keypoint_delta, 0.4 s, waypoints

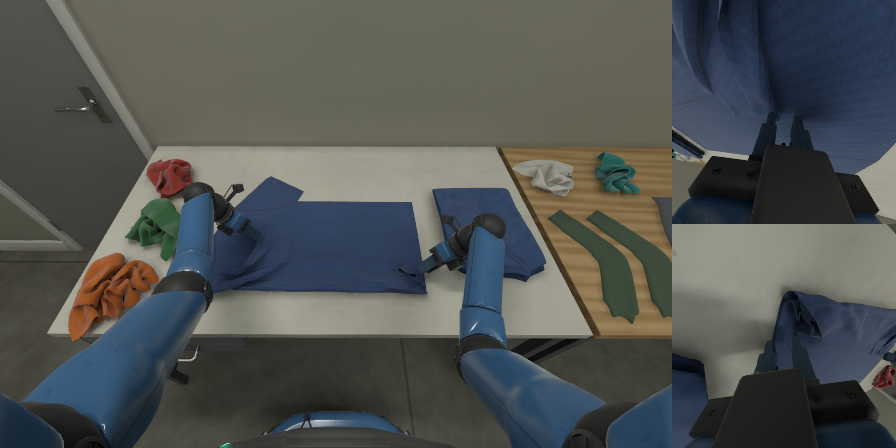R 264 770 437, -47 88 1, -82 -44 -36, 24. L -266 768 561, 41 91 12, -76 26 60, 23. Base. Head 0 52. Camera 1624, 0 79 62, 100 0 0

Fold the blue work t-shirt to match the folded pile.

R524497501505502502498499498 L482496504487500513494504506 B500500500
